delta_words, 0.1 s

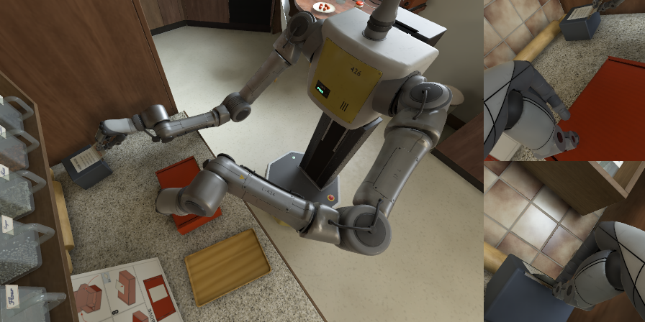R -519 657 459, -70 60 -38, -53 -80 -28, 0, tips 18 45 134, 18 58 136, 7 48 68, -11 47 60. L -186 626 233, 1 98 18, 100 0 -3, 9, tips 16 -33 134, 17 -68 136, 6 -47 81, -10 -43 71. Base. Camera 1647, 0 85 52, 100 0 0

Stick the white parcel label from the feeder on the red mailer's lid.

R left 3 up 23 near 3 tipaway 0t501511496i502485494m500499500r500499501 L right 0 close 1t500500500i500499500m500500499r500500500 B500500500
